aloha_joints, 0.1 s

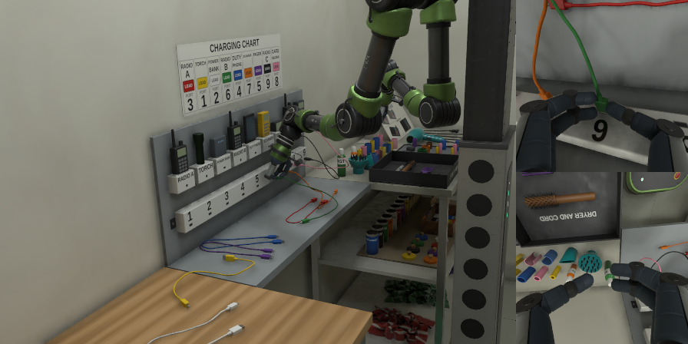R joints 44 -12 126 -20 -77 -131, 338 -490 218, 23 1 -97, 0 100 1, 21, tips 0 -19 129, 12 19 131, -12 19 131. L joints -35 18 70 -34 -84 -54, 577 -54 101, 34 -26 -90, 19 96 -21, 10, tips 0 13 128, 12 -15 130, -12 -13 131. Torso joints 816. Base. Camera -281 1555 646, 48 -83 -27, -87 -49 -6
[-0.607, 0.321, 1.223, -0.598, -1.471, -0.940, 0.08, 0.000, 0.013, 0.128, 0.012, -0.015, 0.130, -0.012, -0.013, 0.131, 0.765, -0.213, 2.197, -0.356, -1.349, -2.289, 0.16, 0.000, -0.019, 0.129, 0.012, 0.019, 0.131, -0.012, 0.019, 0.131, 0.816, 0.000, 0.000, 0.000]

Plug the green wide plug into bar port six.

[-0.601, 0.344, 1.191, -0.602, -1.465, -0.942, 0.00, 0.000, -0.002, 0.118, 0.012, 0.001, 0.121, -0.012, 0.001, 0.122, 0.763, -0.211, 2.195, -0.358, -1.350, -2.287, 0.17, 0.000, -0.019, 0.129, 0.012, 0.019, 0.130, -0.012, 0.019, 0.131, 0.816, 0.000, 0.000, 0.000]
